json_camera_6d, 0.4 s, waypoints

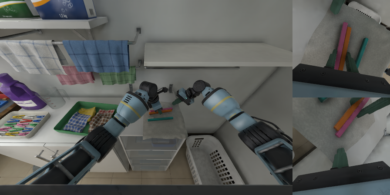R 198 40 693, -55 48 69, -78 -60 -20, 0. L 87 85 638, 37 62 70, 24 66 -71, 27. Base. Head 0 43. Camera 1397, 0 -73 -68
{"right": {"position": [0.198, 0.040, 0.693], "rotation": [-0.317, 0.645, -0.696, -0.775, -0.599, -0.201], "gripper": 0.000}, "left": {"position": [0.087, 0.085, 0.638], "rotation": [0.898, -0.429, -0.093, 0.241, 0.659, -0.712], "gripper": 0.027}, "base": [0.000, 0.000, 0.000], "head": [0.001, 0.749]}

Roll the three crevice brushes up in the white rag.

{"right": {"position": [0.198, 0.042, 0.694], "rotation": [-0.309, 0.651, -0.694, -0.779, -0.592, -0.209], "gripper": 0.000}, "left": {"position": [0.087, 0.081, 0.634], "rotation": [0.898, -0.429, -0.093, 0.241, 0.659, -0.713], "gripper": 0.022}, "base": [0.000, 0.000, 0.000], "head": [-0.002, 0.748]}
